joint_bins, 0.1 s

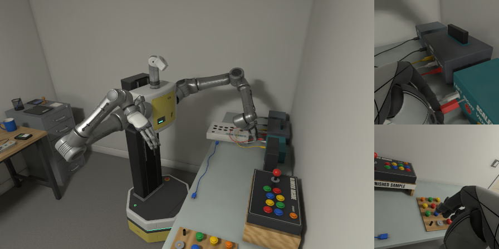R joints 4 84 49 132 -92 101 -121, 381 -381 333, 18 18 -97, 94 -33 12, 104, tips 9 -10 133, 25 112 135, 7 113 135, -11 113 131. L joints 96 57 -111 97 -112 88 -4, 639 344 69, 45 11 -88, 23 -97 0, 0, tips 18 -41 122, 19 -59 124, 7 -48 70, -11 -46 62. Torso joints 643. Base. Camera 1080 -1024 904, -53 71 -47, 80 60 -1

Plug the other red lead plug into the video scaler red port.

128 128 128 128 128 128 128 255 128 128 128 128 128 128 128 128 128 128 128 128 125 125 128 123 129 129 130 0 129 127 129 128 128 128 128 128 128 128 128 128 128 128 128 128
